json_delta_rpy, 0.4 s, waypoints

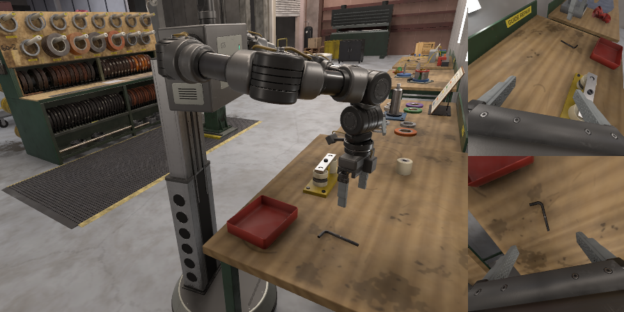R 582 -262 167, 0 0 -100, 38 93 0, 110. L 611 171 194, 15 -79 -60, -99 -14 -7, 110. Base. Camera 577 -1005 592, -38 83 -40, 92 39 -7

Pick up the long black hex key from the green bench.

{"right": {"position": {"x": 0.5, "y": -0.3, "z": -65.8}}, "left": {"position": {"x": 0.2, "y": 0.0, "z": 0.2}, "rotation": {"roll": 0.0, "pitch": 0.0, "yaw": -0.1}}}
